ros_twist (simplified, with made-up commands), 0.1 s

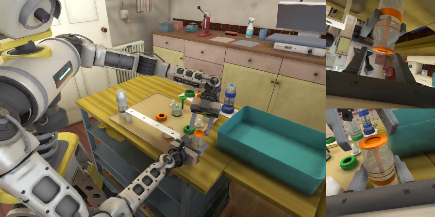R 509 103 55, 71 67 -19, 69 -73 0, 50. L 505 102 121, -38 -71 -59, 89 -46 -1, 54. Base. Camera 337 -503 603, 4 85 -53, 100 -6 -2

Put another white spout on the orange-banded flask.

right_twist: {linear: {x: 0.000, y: 0.000, z: 0.000}, angular: {x: 0.00, y: 0.00, z: 0.00}}
right_gripper: {position: 0.040}
left_twist: {linear: {x: -0.014, y: 0.106, z: 0.041}, angular: {x: 0.19, y: -0.07, z: 0.11}}
left_gripper: {position: 0.051}
cmd_vel: {linear: {x: 0.000, y: 0.000}, angular: {z: 0.00}}
